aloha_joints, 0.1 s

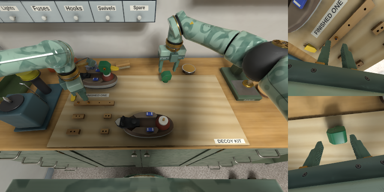R joints 88 14 -88 55 -126 102 1, 600 -116 95, 0 4 -100, 14 -99 -4, 63. L joints 90 54 -97 108 112 -96 25, 448 263 80, 0 1 -100, -86 -50 0, 25. Torso joints 364. Base. Head 0 54. Camera 130 0 511, 59 0 -81, 0 -100 0
[1.577, 0.944, -1.693, 1.893, 1.959, -1.683, 0.430, 0.23, 1.544, 0.248, -1.537, 0.952, -2.191, 1.779, 0.013, 0.58, 0.364, 0.000, 0.000, 0.000, 0.001, 0.941]

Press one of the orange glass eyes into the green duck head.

[1.542, 0.941, -1.696, 1.884, 1.918, -1.652, 0.418, 0.23, 1.517, 0.229, -1.539, 0.916, -2.189, 1.757, 0.005, 0.58, 0.364, 0.000, 0.000, 0.000, 0.003, 0.942]
